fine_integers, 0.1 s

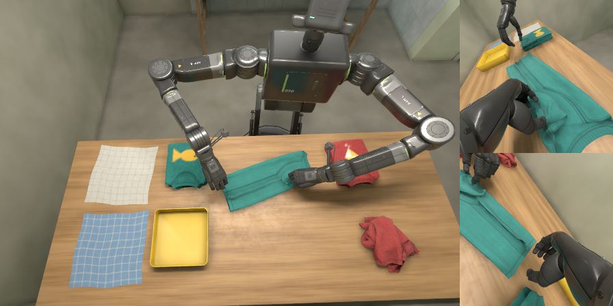R 429 -302 103, 0 0 -100, 80 60 0, 35, tips 15 22 124, 21 72 125, 4 72 125, -12 72 122, -28 75 109. L 372 30 58, -25 -5 -97, -21 98 0, 22, tips 15 -21 124, 15 -72 125, 6 -43 74, -10 -40 66, -21 -39 59. Base. Camera 758 -221 1074, -42 -4 -91, -9 100 -1
42869,-30213,10310,14115,28050,26,3526,1503,2166,12423,2083,7225,12519,415,7159,12509,-1248,7222,12182,-2792,7503,10938,37191,3043,5798,3014,-28683,412,2193,1487,-2101,12387,1505,-7245,12505,623,-4343,7421,-987,-4015,6588,-2147,-3912,5933,0,0,0

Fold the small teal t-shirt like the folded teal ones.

42857,-30197,10317,14116,28050,28,3534,1520,2159,12420,2080,7253,12517,413,7152,12513,-1251,7214,12185,-2778,7565,10939,37159,3067,4997,3018,-28692,408,2244,1484,-2041,12392,1498,-7252,12509,619,-4349,7440,-995,-4023,6553,-2122,-3914,5941,0,0,0
